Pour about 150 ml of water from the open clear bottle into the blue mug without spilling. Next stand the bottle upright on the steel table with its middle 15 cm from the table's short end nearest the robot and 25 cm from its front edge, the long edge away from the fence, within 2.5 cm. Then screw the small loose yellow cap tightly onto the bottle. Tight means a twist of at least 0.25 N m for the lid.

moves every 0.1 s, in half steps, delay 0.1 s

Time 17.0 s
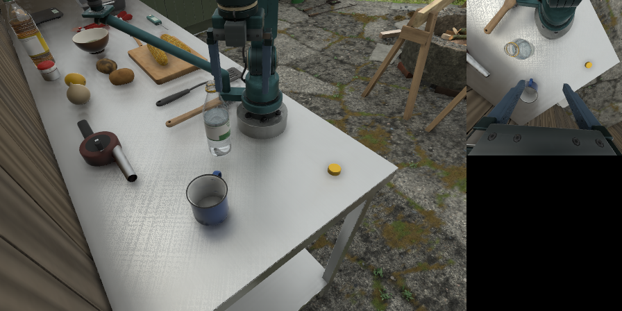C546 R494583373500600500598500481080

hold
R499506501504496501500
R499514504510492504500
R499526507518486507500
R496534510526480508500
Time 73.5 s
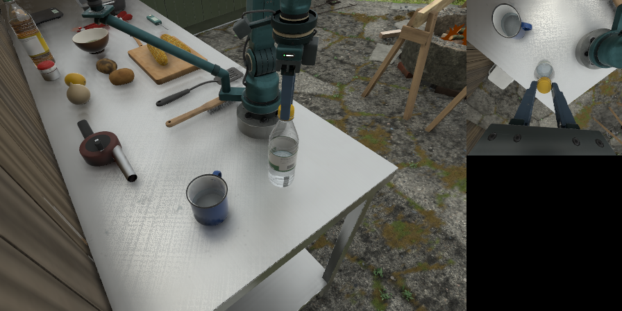C546 R515591364500600500537501593030

R500510500501632499500
R501510499501634499500
R501510499500634500500
R501510499500632500500
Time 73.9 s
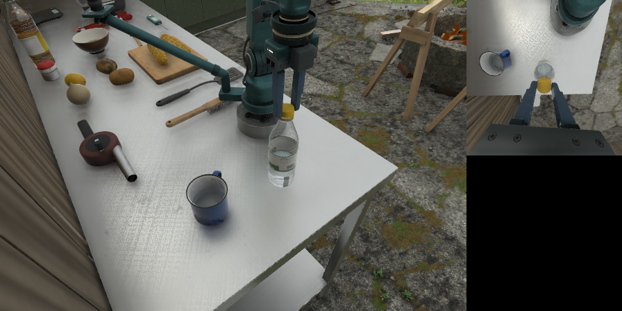C546 R515591364500600500593500537030

R500510500500632500500
R500510500500632500500
R501508499500632500500
R501508499500632500500
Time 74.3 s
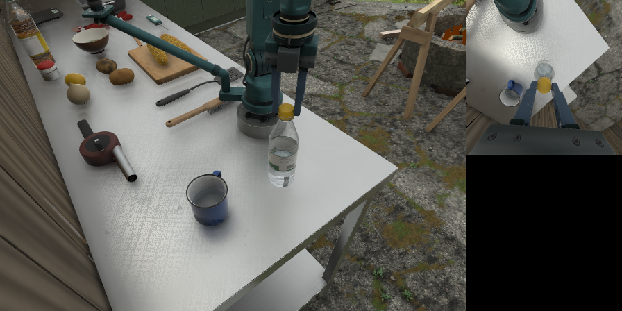C546 R515591364500600500591500459030

R501508499500632500500
R500508500500632500500
R500508500500632500500
R499508499500628500500
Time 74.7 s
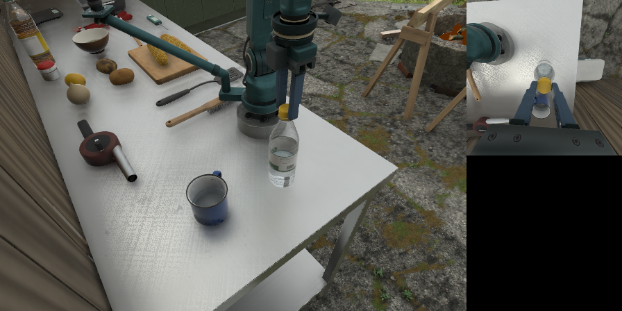C546 R515591364500600500534500406030

R500512500500604500500
R500514500500578500500
R501518501500558500500
R500520500500552500500
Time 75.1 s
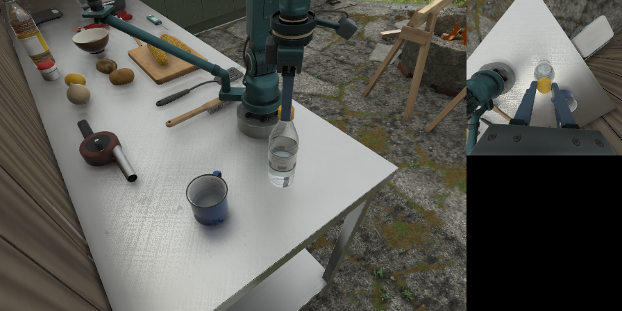C546 R515591364500600500475500403030

R500522500501550501500
R500522500501550501500
R501522501503548500500
R501522501501548499500
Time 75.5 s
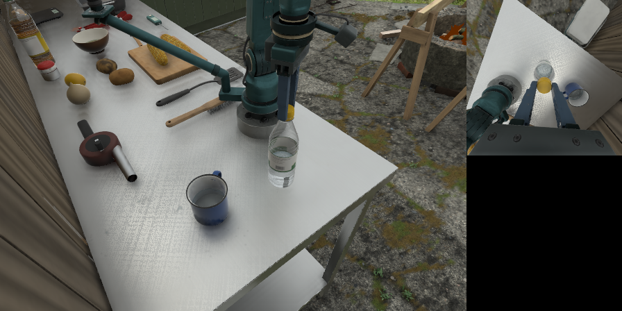C546 R515591364500600499448499415030

R501522501503550500500
R501522501503550500500
R501518501503546500500
R501514501501542501500
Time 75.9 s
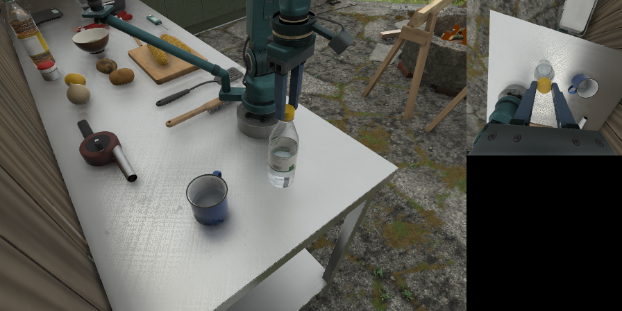C546 R515591364500600499426500433030

R500514503501528501500
hold
hold
hold
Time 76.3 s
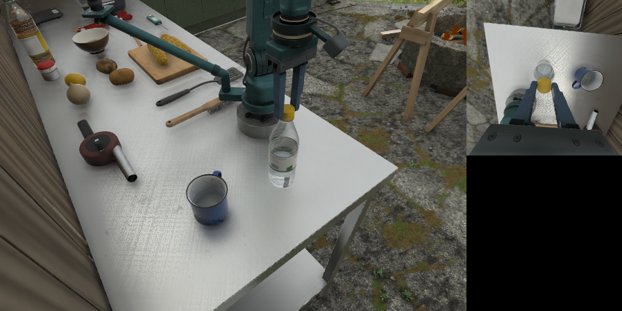C546 R515591364500600499417500445030

hold
hold
hold
hold
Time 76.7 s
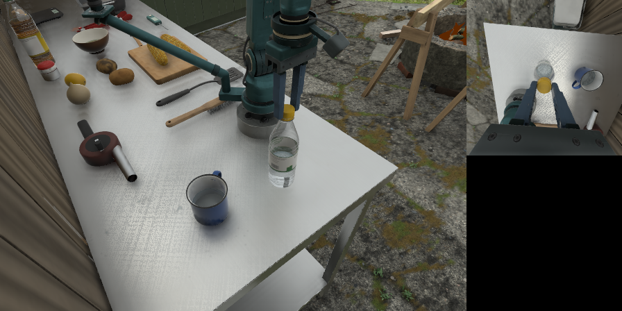C546 R515591364500600499417500445030

hold
hold
hold
hold
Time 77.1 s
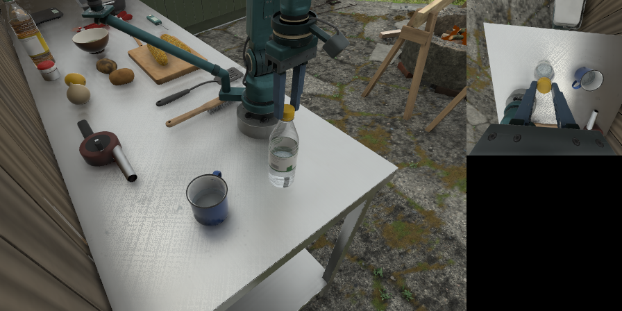C546 R515591364500600499417500445030

hold
hold
hold
R499508501
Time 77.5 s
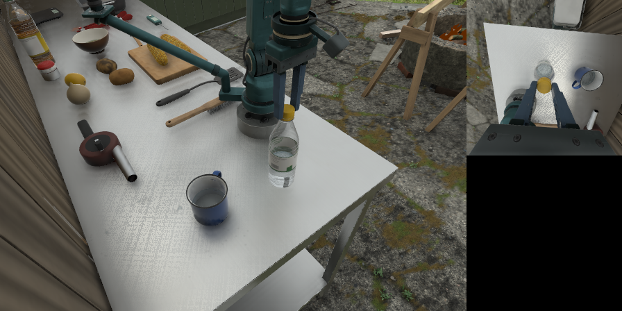C546 R515591364500600499417500445030

R499502501503502500518
hold
R500500500
hold
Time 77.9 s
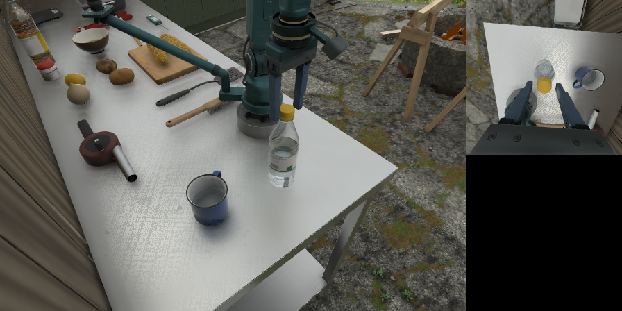C546 R515592364500600500416500445048

R500496500500500500532
R500486500
R500470500
R500452500
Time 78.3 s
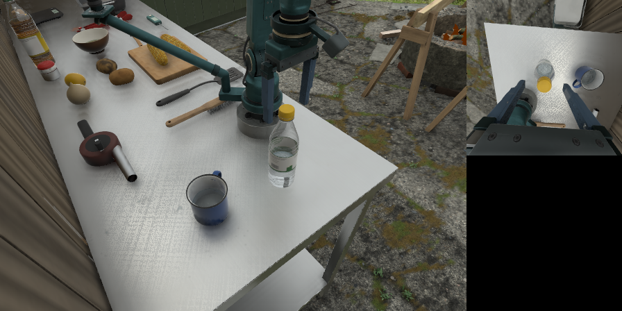C546 R515590364500600500416500445080

R500442500
R500442500
R500450500
R500468500
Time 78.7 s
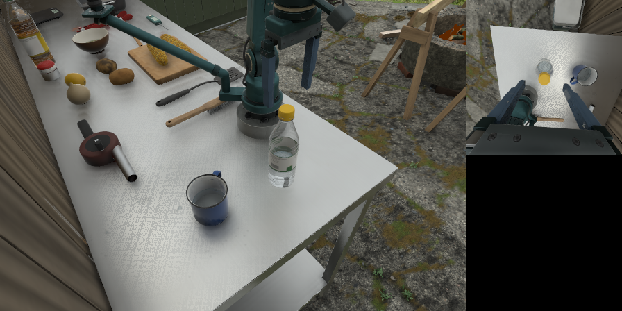C546 R515582364500600500416500445080

hold
hold
hold
hold
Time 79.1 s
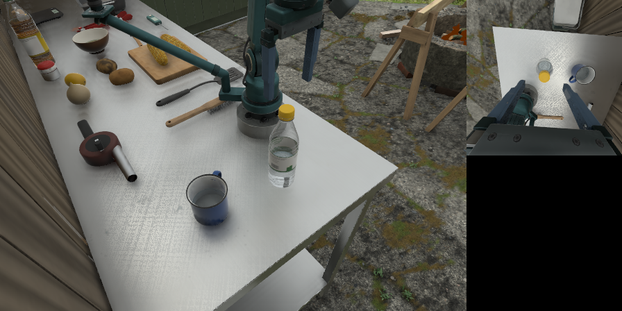C546 R515577364500600500416500445080

hold
hold
hold
hold
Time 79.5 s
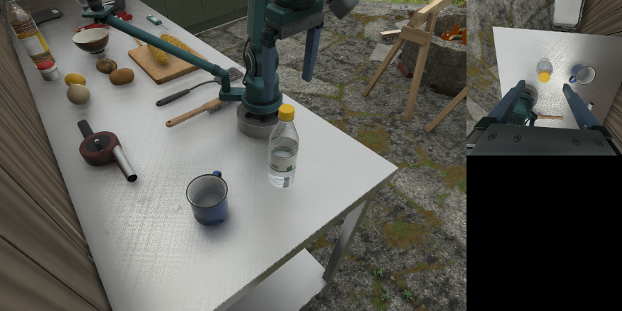C546 R515578364500600500416500445080

hold
hold
hold
hold
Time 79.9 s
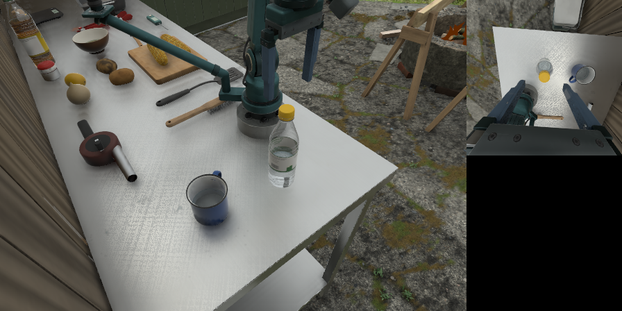C546 R515578364500600500416500445080

hold
hold
hold
hold
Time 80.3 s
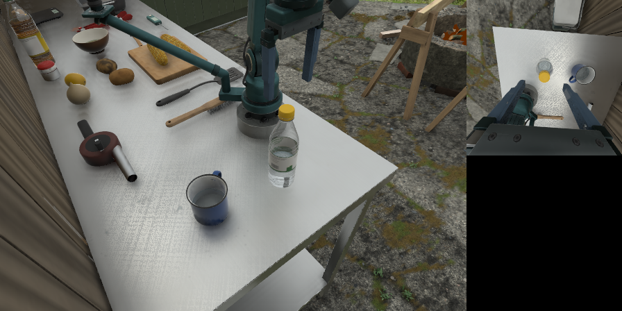C546 R515578364500600500416500445080

hold
hold
hold
hold
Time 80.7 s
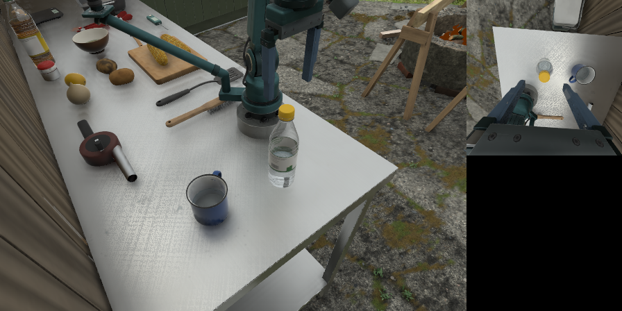C546 R515578364500600500416500445080

hold
hold
hold
hold
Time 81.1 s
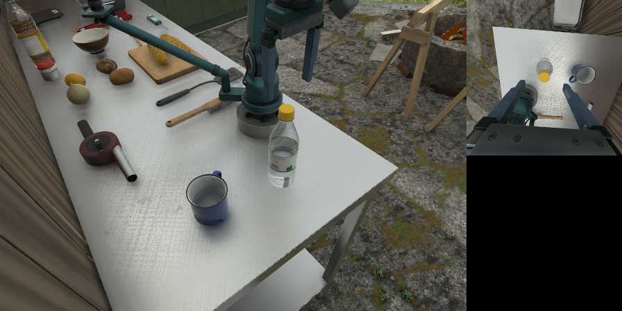C546 R515578364500600500416500445080

hold
hold
hold
hold
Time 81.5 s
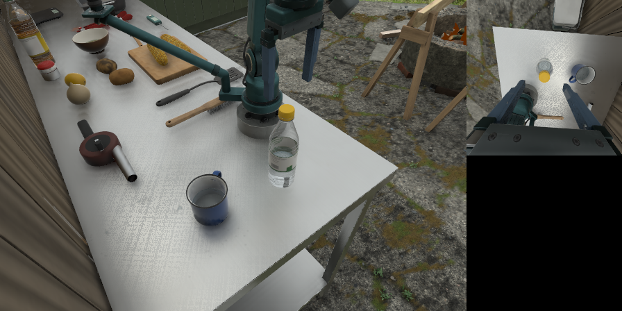C546 R515578364500600500416500445080

hold
hold
hold
hold
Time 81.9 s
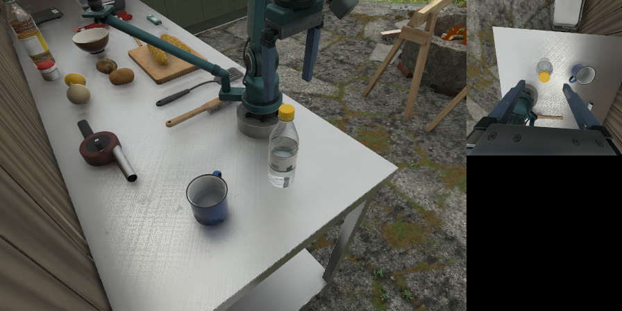C546 R515578364500600500416500445080

hold
hold
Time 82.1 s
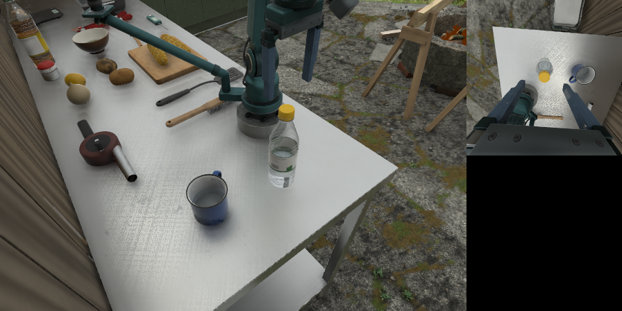C546 R515578364500600500416500445080

hold
hold
hold
hold
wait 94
done
